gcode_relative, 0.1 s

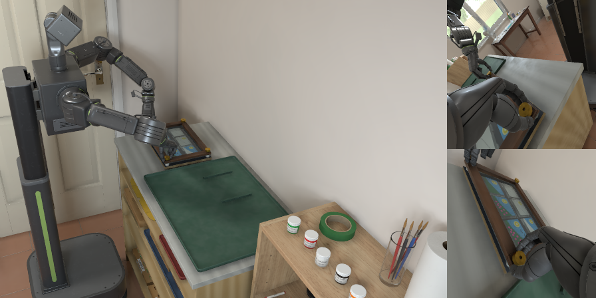R 440 -151 894, -2 -1 -100, 88 48 -2, 26, tips 13 20 104, 20 58 105, 5 58 104, -8 36 47, -18 35 43. L 443 158 895, 0 1 -100, 36 93 1, 27, tips 12 -18 105, 20 -58 105, 6 -58 105, -8 -36 47, -18 -35 43. Base. Camera -143 -1773 2000, 40 75 -52, 90 -44 6

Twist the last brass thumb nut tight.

T1 G91 G1 X-0.1 Y0.6 Z0.2 A0.2 B0.0 C6.8 S28.3
T1 M100 (thumb) 0.4 -1.0 0.4
T1 M100 (ring) 0.1 0.0 1.3
T1 M100 (little) -0.6 0.3 1.3
T2 G91 G1 X0.0 Y0.0 Z0.0 A0.1 B0.0 C6.7 S29.8
T2 M100 (middle) -0.5 -0.9 0.0
T2 M100 (ring) 0.0 0.5 1.1
T2 M100 (little) 0.0 0.5 1.0
